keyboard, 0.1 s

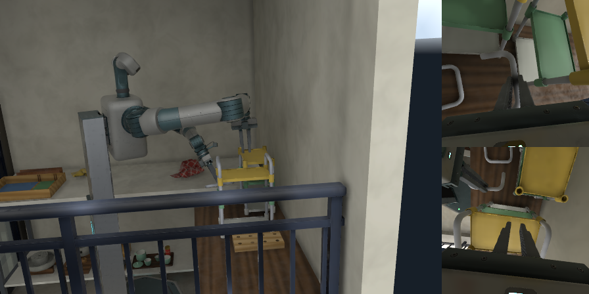R 104 564 1906, 5 100 1, 100 -5 8, 22. L -44 768 1985, 45 84 -31, 10 -39 -92, 15. Base. Camera 972, -1 27 96, 100 5 0

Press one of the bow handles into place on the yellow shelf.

L> d3 r23 k4 l1 x15
